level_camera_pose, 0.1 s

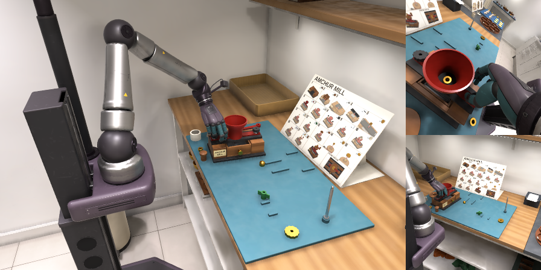R 36 640 1066, 13 99 5, 36 0 -93, 30, tips 19 25 124, 24 70 126, 6 70 125, -10 41 66, -21 39 60. Base. Camera 748, -3 51 86, 100 5 0
R509660517513599505536500407030t500500500i500500500m500500500r500500500l500500500 B500500500

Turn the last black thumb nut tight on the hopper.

R509660514513599505536500407024t496506499
